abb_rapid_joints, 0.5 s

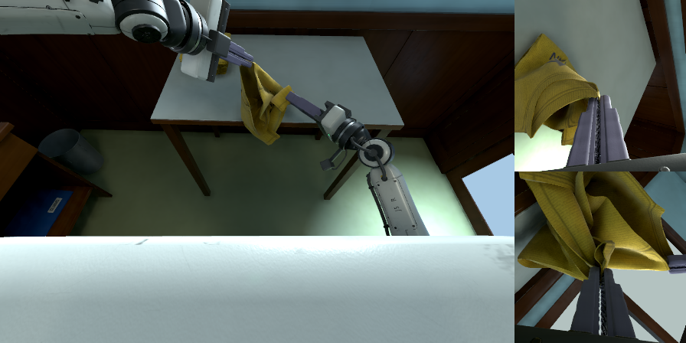R joints 5 19 -11 109 -118 32 16, 577 -98 897, 78 62 -9, -29 49 82, 4. L joints 108 37 -108 105 65 -36 -37, 603 26 988, 62 -49 -62, 54 -31 78, 2. Torso joints 304. Base. Head 0 60. Camera 137 0 1256, 50 0 -87, 0 -100 0
T_ROB_R: MoveAbsJ [5.4,18.6,-11.3,109.1,-117.8,32.3,16.5], vmax, fine, tool0;
T_ROB_R: g_MoveTo 3.7;
T_ROB_L: MoveAbsJ [107.5,36.6,-108.4,104.8,65.2,-36.1,-37.1], vmax, fine, tool0;
T_ROB_L: g_MoveTo 2.2;
Set_torso [304.3];
Set_base [0.0,0.0,0.0];
Set_head [-0.1,60.1];

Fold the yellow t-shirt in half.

T_ROB_R: MoveAbsJ [11.5,31.7,-8.4,117.6,-110.1,42.5,12.5], vmax, fine, tool0;
T_ROB_R: g_MoveTo 0.0;
T_ROB_L: MoveAbsJ [113.8,44.5,-104.5,104.4,94.3,-40.9,-64.4], vmax, fine, tool0;
T_ROB_L: g_MoveTo 0.0;
Set_base [0.1,0.0,0.0];
